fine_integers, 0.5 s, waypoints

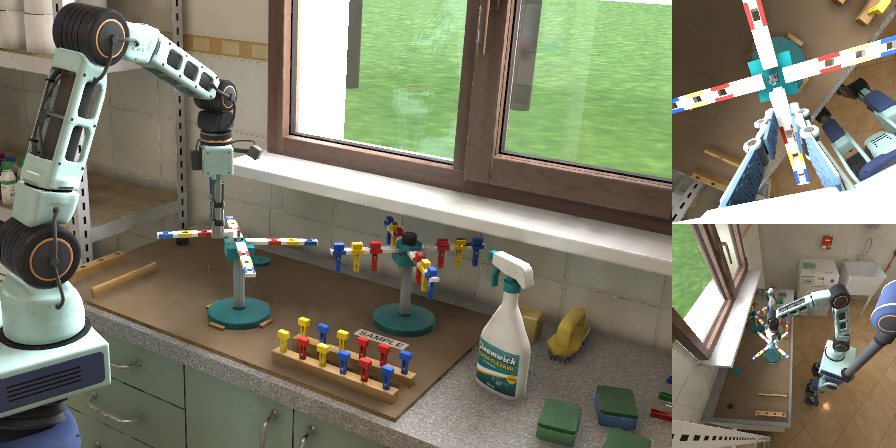R 448 145 1124, 0 0 -100, -41 -91 0, 19. Base. Camera -347 -1251 1695, 59 74 -33, 79 -61 4
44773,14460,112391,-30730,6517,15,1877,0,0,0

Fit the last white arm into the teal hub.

44780,14434,109907,-30736,6474,11,24,2,0,0
